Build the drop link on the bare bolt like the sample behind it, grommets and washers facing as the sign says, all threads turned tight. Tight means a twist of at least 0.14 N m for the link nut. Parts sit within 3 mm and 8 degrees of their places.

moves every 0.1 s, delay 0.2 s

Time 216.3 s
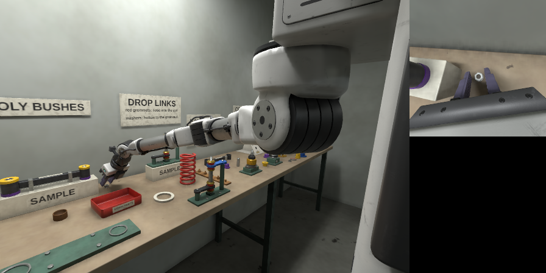C509 R387591459442577528544501590030e501522408

hold
R500500500500500500470
hold
hold
hold
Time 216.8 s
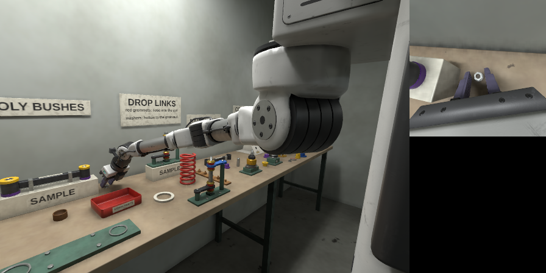C509 R387592459442577528544501590030e501522408

hold
hold
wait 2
R500489500
R500477500
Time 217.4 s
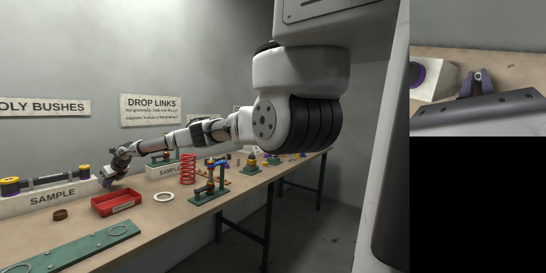C509 R387592459442577528544501590016e501522408

R502462500500501500500
R505453498
R510447498500503500500
R514448497500505500500
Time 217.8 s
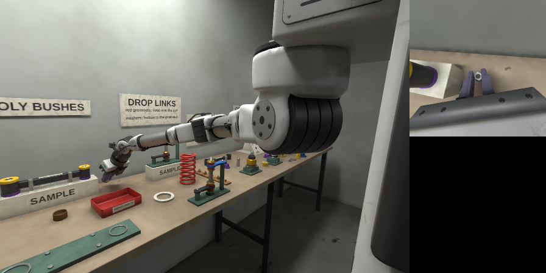C509 R387581459442576528544501590016e504514411

R520451496500507499500e524461506
R526454495500508499500e526461505
R534459493500511500500e533461503
R539463492500513500500e536465501
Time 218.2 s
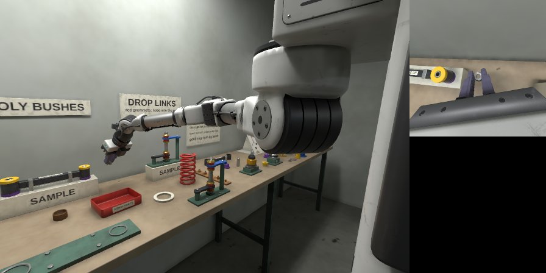C509 R394559458445576533552500586016e514498414

R544470491500514500500e536468499
R548476491499516500500
R552483490499517500500
R553487489500517499500
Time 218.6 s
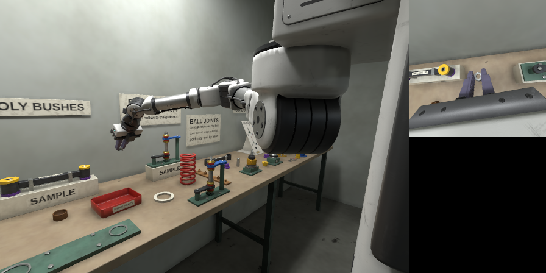C509 R411544455451576543567500575016e530484415

R554491489500518499500
R554494489500518499500e536496495
R555498489499518500500e537502495
R556500489499518500500
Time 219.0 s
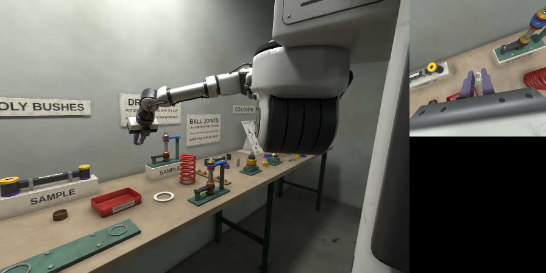C509 R431539452462576553581500558016e542477413

R556501488500518500500e533500491
R556501488500519499500e533509493
R556503488500519499500
R556503488500518500500
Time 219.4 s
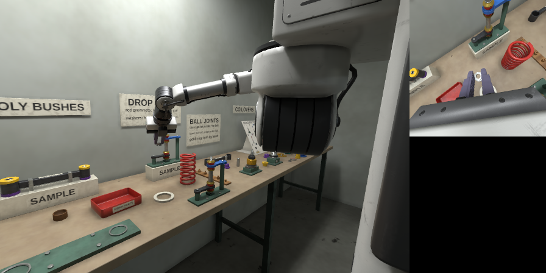C509 R457539448479576561595500532016e561478410

R555503487500518500500
R555504487499518500500
R551507488499517499500
R545509490499515499500
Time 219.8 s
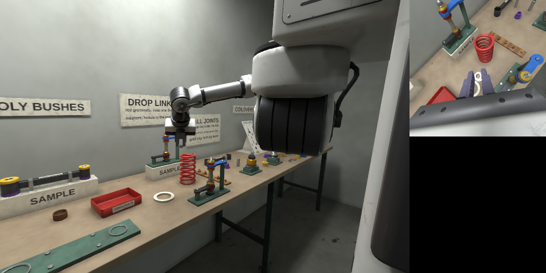C509 R481539443495576565600500506016e574477405

R530511493500510500500
R515511497500505500500
R505508499
R502504500499501500500
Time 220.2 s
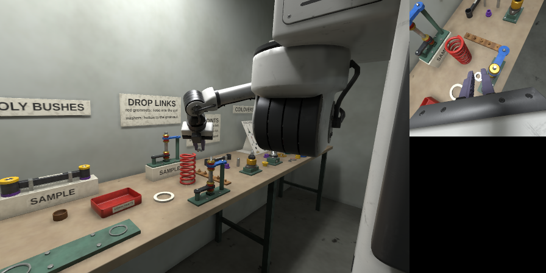C509 R497543440507576564599500489016e581477401

hold
hold
hold
hold
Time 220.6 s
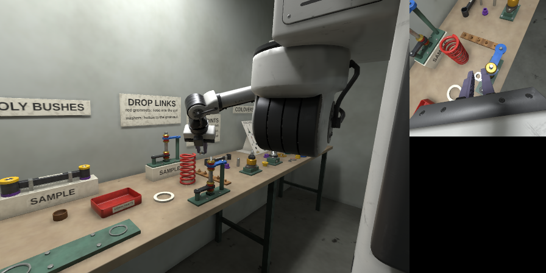C509 R498545440508577564599500487016e581478401

hold
R510500503499500500500
R519501507498500501500
R523501509497500502500
R520501508498500502500
R512502506499500501500
